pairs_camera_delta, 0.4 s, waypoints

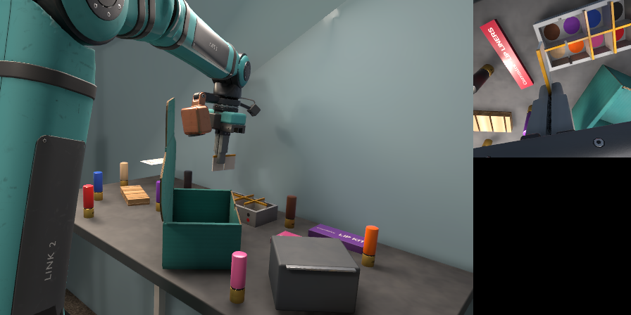R -43 3 967, -13 98 14, 67 19 -71, 2. Base. Camera 329, 6 -98 -19

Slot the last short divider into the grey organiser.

position x=+26 y=+56 z=-5 rotation rx=+1.3 ry=-4.0 rz=-2.5 grip=-2 | base forward=+0 left=+0 turn_left=+0.0
